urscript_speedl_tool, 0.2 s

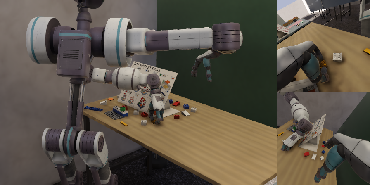R 366 553 1943, -10 99 -9, -50 3 87, 119, tips 21 -14 152, 30 130 154, 6 130 155. L 93 824 1892, -12 99 -4, -42 -2 91, 22, tips 24 -29 133, 25 -87 135, 9 -55 93. Base. Camera 826, 0 32 95, 100 0 0

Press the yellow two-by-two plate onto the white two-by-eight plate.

speedl(in_tool([0.000, 0.000, 0.000, 0.00, 0.00, 0.00]), a=5) # right
rq_move(0) # right
set_thumb([0.000, 0.000, 0.000]) # right
set_index([0.000, 0.000, 0.000]) # right
set_middle([0.000, 0.000, 0.000]) # right
speedl(in_tool([-0.001, -0.001, 0.012, 0.00, 0.00, 0.00]), a=5) # left
rq_move(208) # left
set_thumb([0.000, 0.000, 0.000]) # left
set_index([0.000, 0.000, 0.000]) # left
set_middle([0.000, 0.000, 0.000]) # left
set_base([0.000, 0.000, 0.00])
